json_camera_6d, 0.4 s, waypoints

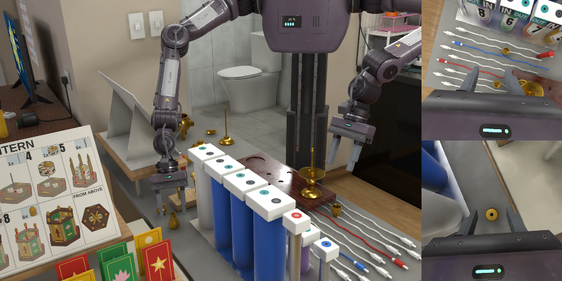R -114 217 1231, 14 98 -11, -98 12 -14, 56. L 357 63 1124, -27 95 12, -65 -27 71, 50. Base. Camera 733, -5 -92 -39
{"right": {"position": [-0.114, 0.217, 1.231], "rotation": [0.122, -0.132, -0.984, -0.983, 0.119, -0.138], "gripper": 0.056}, "left": {"position": [0.357, 0.063, 1.124], "rotation": [-0.712, -0.121, -0.691, -0.646, -0.272, 0.713], "gripper": 0.050}, "base": [0.000, 0.000, 0.000]}

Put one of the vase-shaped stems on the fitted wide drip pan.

{"right": {"position": [-0.112, 0.248, 1.244], "rotation": [0.127, -0.128, -0.984, -0.983, 0.113, -0.141], "gripper": 0.016}, "left": {"position": [0.357, 0.063, 1.124], "rotation": [-0.712, -0.121, -0.691, -0.646, -0.272, 0.713], "gripper": 0.050}, "base": [0.000, 0.000, 0.000]}
